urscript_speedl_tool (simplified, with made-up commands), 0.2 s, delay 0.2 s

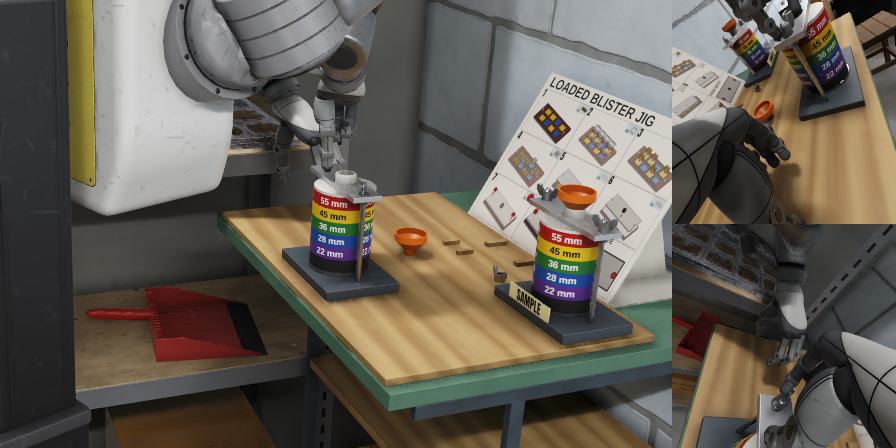R 14 497 1650, -1 100 0, 3 0 100, 22, tips 14 25 134, 17 79 136, 7 47 81, -11 44 71. L -25 600 1823, 0 100 0, -81 0 59, 64, tips 12 -11 134, 25 -91 136, 7 -91 135, -11 -92 131. Base. Camera 685, 2 34 94, 100 -6 0

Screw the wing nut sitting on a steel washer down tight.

right: speedl(in_tool([0.004, 0.022, 0.004, 0.00, 0.00, 0.00]), a=5)
right: rq_move(215)
right: set_thumb([0.006, 0.029, 0.000])
right: set_index([0.005, -0.032, 0.000])
right: set_middle([0.000, 0.000, 0.000])
right: set_ring([0.000, 0.000, 0.000])
left: speedl(in_tool([0.000, 0.000, 0.000, 0.00, 0.00, 0.00]), a=5)
left: rq_move(97)
left: set_thumb([0.000, 0.000, 0.000])
left: set_index([0.000, 0.000, 0.000])
left: set_middle([0.000, 0.000, 0.000])
left: set_ring([0.000, 0.000, 0.000])
set_base([0.000, 0.000, 0.00])
